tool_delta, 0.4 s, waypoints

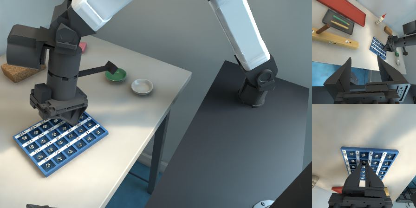R -156 470 406, -22 96 -18, 70 3 -72, 11. L -128 337 98, -53 60 60, 23 -58 78, 75. Camera 488, 6 70 71, 100 -8 0

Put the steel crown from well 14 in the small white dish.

R500500500500500500497 L500500500
